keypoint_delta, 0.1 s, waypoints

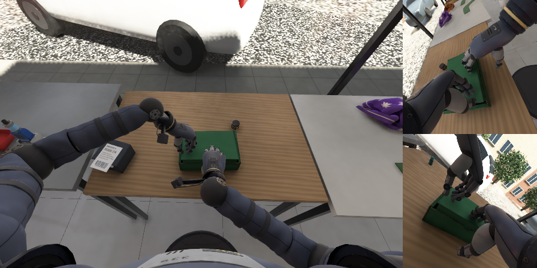R 26 610 288, 1 97 24, 6 -24 97, 81, tips 15 -1 124, 21 95 125, 4 96 125, -13 95 121, -28 95 107. L -63 581 337, -9 98 -18, -95 -14 -26, 8, tips 15 -35 124, 21 -58 125, 4 -58 125, -13 -59 122, -28 -61 109. Base. Head 0 54. Camera 706, 0 81 58, 100 0 0

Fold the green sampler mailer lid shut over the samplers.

R500504499500500507500500497t500500500i500500500m500495501r500500500l500501499 L500510500504501501496499499t500500500i500500500m500501500 B499500500 E498495
